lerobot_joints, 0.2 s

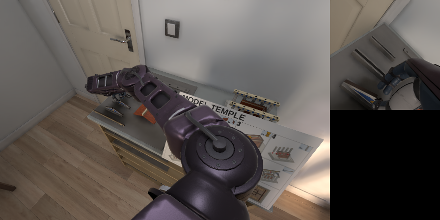R joints 77 32 -108 44 61 -73 110, 601 -382 54, 0 -1 -100, 10 -99 1, 17, tips 13 25 105, 20 54 105, 5 54 105, -8 34 55, -18 33 50. Torso joints 748. Base. Head -56 50. Camera 94 -67 615, 36 -53 -77, -83 -56 0
{"j1.pos": 77.0, "j2.pos": 31.8, "j3.pos": -108.4, "j4.pos": 43.6, "j5.pos": 61.5, "j6.pos": -73.3, "j7.pos": 110.1, "grip.pos": 21, "thumb_x.pos": 12.9, "thumb_y.pos": 24.8, "thumb_z.pos": 104.6, "index_x.pos": 19.9, "index_y.pos": 54.5, "index_z.pos": 105.2, "middle_x.pos": 5.2, "middle_y.pos": 54.2, "middle_z.pos": 105.2, "ring_x.pos": -7.8, "ring_y.pos": 33.8, "ring_z.pos": 55.3, "little_x.pos": -17.9, "little_y.pos": 32.8, "little_z.pos": 50.0, "t1.pos": 748.4, "forward.pos": 0.0, "left.pos": 0.0, "turn_left.pos": 0.0, "pan.pos": -56.2, "tilt.pos": 50.2}

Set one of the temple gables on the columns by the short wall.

{"j1.pos": 74.8, "j2.pos": 30.0, "j3.pos": -107.9, "j4.pos": 40.1, "j5.pos": 61.2, "j6.pos": -71.4, "j7.pos": 109.6, "grip.pos": 10, "thumb_x.pos": 12.8, "thumb_y.pos": 29.5, "thumb_z.pos": 104.6, "index_x.pos": 19.9, "index_y.pos": 50.4, "index_z.pos": 105.2, "middle_x.pos": 5.2, "middle_y.pos": 49.2, "middle_z.pos": 105.2, "ring_x.pos": -8.1, "ring_y.pos": 33.8, "ring_z.pos": 55.6, "little_x.pos": -17.8, "little_y.pos": 32.8, "little_z.pos": 50.0, "t1.pos": 748.5, "forward.pos": 0.0, "left.pos": 0.0, "turn_left.pos": 0.0, "pan.pos": -56.0, "tilt.pos": 50.2}
